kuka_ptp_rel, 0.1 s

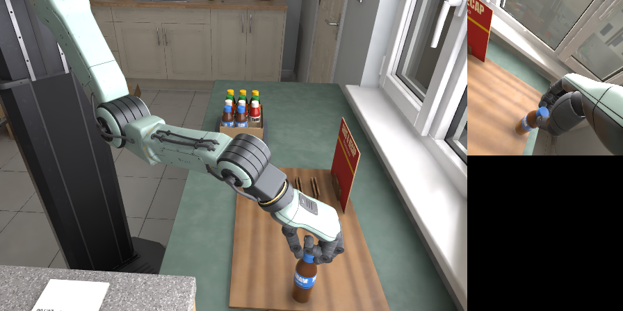R joints -6 27 77 22 -70 -34, 728 161 935, 4 3 -100, 78 63 5, 17, tips 20 38 148, 31 74 149, 8 73 150, -14 49 72. Torso joints 743. Base. Camera 944 -266 1467, -59 58 -55, 70 72 1

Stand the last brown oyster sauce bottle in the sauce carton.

PTP_REL {A1 -0.41, A2 -0.26, A3 2.16, A4 -0.46, A5 -1.61, A6 1.10}
GRIP(2.0)
SET_ring({ring_x 0.0, ring_y 0.8, ring_z -1.9})
